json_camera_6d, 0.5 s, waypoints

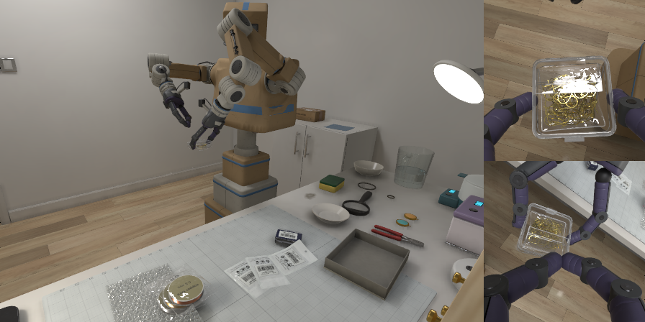R -201 -135 987, 48 82 -30, -40 -10 -91, 0, tips 0 -9 144, 0 4 145. L -148 -60 973, -50 68 55, 54 -25 80, 61, tips 0 46 146, 0 -32 147. Camera 428, 3 -95 -32
{"right": {"position": [-0.201, -0.135, 0.987], "rotation": [0.781, -0.557, -0.280, -0.398, -0.100, -0.912], "gripper": 0.000, "thumb": [0.000, -0.009, 0.144], "index": [0.000, 0.004, 0.145]}, "left": {"position": [-0.148, -0.060, 0.973], "rotation": [-0.680, -0.693, 0.239, 0.539, -0.253, 0.804], "gripper": 0.061, "thumb": [0.000, 0.046, 0.146], "index": [0.000, -0.032, 0.147]}}

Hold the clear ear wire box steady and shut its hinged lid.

{"right": {"position": [-0.209, -0.142, 0.990], "rotation": [0.781, -0.558, -0.280, -0.396, -0.097, -0.913], "gripper": 0.006, "thumb": [0.000, -0.014, 0.145], "index": [0.000, 0.008, 0.147]}, "left": {"position": [-0.148, -0.060, 0.973], "rotation": [-0.681, -0.692, 0.239, 0.538, -0.252, 0.804], "gripper": 0.047, "thumb": [0.000, 0.021, 0.142], "index": [0.000, 0.003, 0.134]}}
